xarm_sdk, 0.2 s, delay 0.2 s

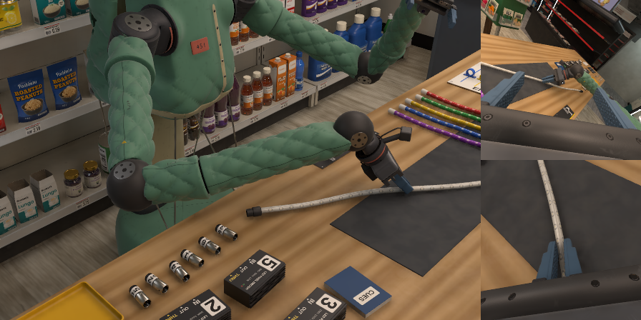R 915 -220 25, 50 45 -74, 67 -75 0, 11. L 786 144 309, 40 -90 -16, -82 -43 37, 110. Camera 1272 -1365 828, -49 68 -54, 81 59 0
right.set_servo_cartesian([915.2, -220.2, 24.9, 179.7, -42.3, 42.0])
right.set_gripper_position(87)
left.set_servo_cartesian([786.4, 144.2, 308.5, 113.1, -66.1, 2.5])
left.set_gripper_position(850)

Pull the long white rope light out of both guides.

right.set_servo_cartesian([915.2, -219.5, 22.2, 179.7, -42.1, 41.8])
right.set_gripper_position(3)
left.set_servo_cartesian([786.4, 144.3, 308.5, 113.0, -66.1, 2.6])
